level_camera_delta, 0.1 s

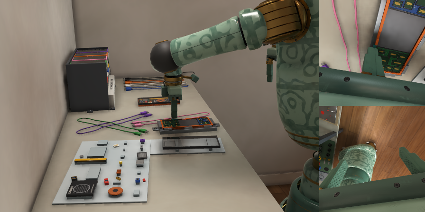R 473 396 1565, 1 100 -1, 76 0 65, 110. L 40 489 1393, 0 100 0, 10 0 -100, 0. Base. Camera 1285, -1 31 95, 100 3 0

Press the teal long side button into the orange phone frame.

R501499500500500500500 L498489486500496501500 B500500500
